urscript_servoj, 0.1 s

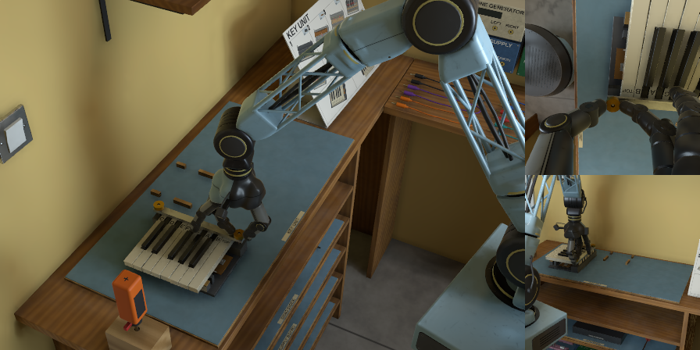R joints -10 28 16 110 -11 43 15, 625 230 86, 1 0 -100, 96 29 1, 19, tips 0 -21 175, 30 97 175, 0 21 178, -30 95 176. Torso joints 445. Camera -124 1021 1223, 49 -57 -67, -76 -65 0
servoj([-0.1702, 0.4802, 0.2719, 1.9273, -0.1913, 0.7523, 0.2590])
rq_move(223)
set_thumb([0.000, -0.021, 0.175])
set_index([0.030, 0.097, 0.175])
set_middle([0.000, 0.021, 0.178])
set_ring([-0.030, 0.095, 0.176])
set_torso([0.445])

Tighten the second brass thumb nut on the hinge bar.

servoj([-0.2372, 0.4718, 0.1909, 1.9252, -0.1366, 0.7544, 0.6414])
rq_move(249)
set_thumb([0.000, -0.011, 0.171])
set_index([0.030, 0.094, 0.176])
set_middle([0.000, 0.001, 0.170])
set_ring([-0.030, 0.094, 0.176])
